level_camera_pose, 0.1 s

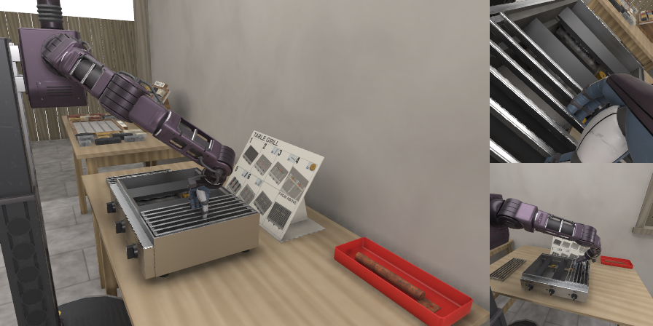R -116 426 869, -1 100 1, -55 -1 84, 47, tips 12 9 105, 18 69 105, 4 68 105, -11 68 102, -23 64 91. Base. Camera 537, 1 31 95, 100 -3 0
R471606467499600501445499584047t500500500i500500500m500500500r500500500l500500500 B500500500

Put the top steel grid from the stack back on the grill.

R471607467499600501445499584033t500511498i500494499m500496499r501498500
